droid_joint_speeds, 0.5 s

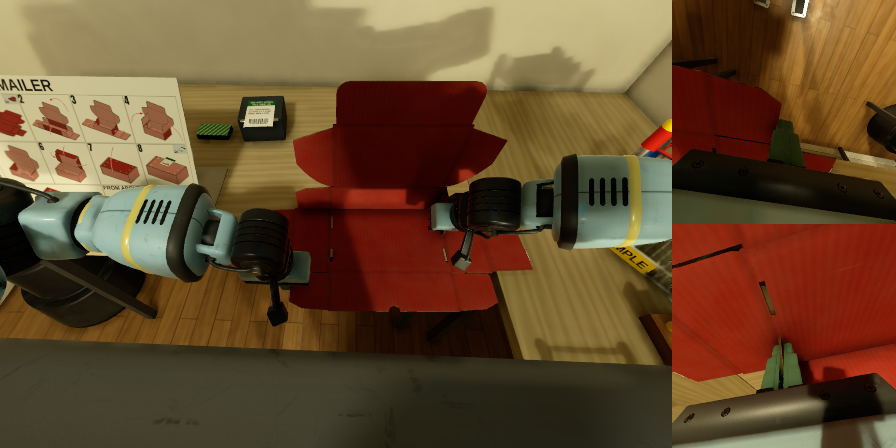R joints 114 44 -120 110 -131 55 -96, 529 -220 818, 44 1 -90, -2 100 0, 2. L joints 94 34 -99 120 -121 81 -89, 384 112 802, 12 0 -99, 0 100 0, 0. Torso joints 435. Base. Head 2 56. Camera 169 3 1334, 56 2 -83, 4 -100 0

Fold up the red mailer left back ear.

[0.00, 0.00, 0.00, 0.00, 0.00, 0.00, 0.00, 1.00, 0.02, 0.01, 0.02, 0.03, 0.02, 0.02, 0.02, 1.00, 0.000, 0.000, 0.000, 0.000, 0.00, 0.00]
